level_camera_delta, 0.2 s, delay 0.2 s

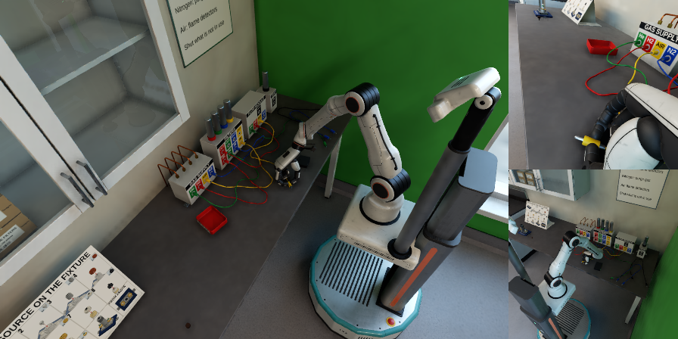R 92 1211 992, 12 92 -38, -96 1 -28, 0, tips 25 52 153, 26 80 155, 9 63 89, -14 59 80, -31 59 73. Base. Camera 2049, -5 73 68, 100 7 0

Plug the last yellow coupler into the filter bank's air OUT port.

R486427504500504500500t503520489i504481489m500502498r500502498l500501498 B500500500
